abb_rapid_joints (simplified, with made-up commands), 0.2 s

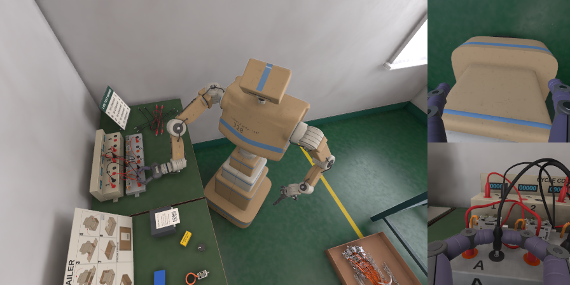R joints 80 15 -137 65 -65 -80 -65, 594 -419 862, 82 -58 -2, -58 -82 0, 5, tips 0 -12 129, 0 9 130. L joints -32 28 -7 84 -44 -37 -123, 26 314 501, -13 -23 -96, 99 7 -15, 126, tips 0 75 146, 0 -74 147. Torso joints 447. Base. Camera 789 224 1890, -51 -33 -80, -57 82 2
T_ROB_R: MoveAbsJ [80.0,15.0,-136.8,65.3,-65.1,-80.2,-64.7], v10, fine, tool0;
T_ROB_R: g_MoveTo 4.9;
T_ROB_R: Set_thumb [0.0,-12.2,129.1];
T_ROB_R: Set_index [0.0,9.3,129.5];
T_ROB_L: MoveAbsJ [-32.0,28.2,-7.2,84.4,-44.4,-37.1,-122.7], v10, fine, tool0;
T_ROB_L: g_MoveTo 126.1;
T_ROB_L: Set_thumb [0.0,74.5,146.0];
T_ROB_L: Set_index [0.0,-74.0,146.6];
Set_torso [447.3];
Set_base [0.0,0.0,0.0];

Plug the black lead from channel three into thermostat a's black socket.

T_ROB_R: MoveAbsJ [79.6,14.6,-137.3,64.7,-64.3,-79.9,-64.9], v20, fine, tool0;
T_ROB_R: g_MoveTo 0.0;
T_ROB_R: Set_thumb [0.0,1.9,120.3];
T_ROB_R: Set_index [0.0,-12.6,114.6];
Set_base [0.1,0.1,0.0];
